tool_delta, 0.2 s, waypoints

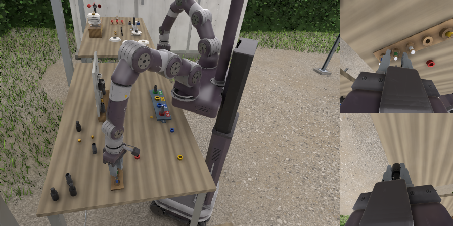R 1 685 1576, 1 100 -1, -99 1 -14, 24. L -166 773 631, -1 100 0, 39 0 92, 32. Base. Camera 815, 5 59 81, 100 -8 0

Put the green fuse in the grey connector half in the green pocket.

R500500500500500501490 L500500500499499500468 B500500500
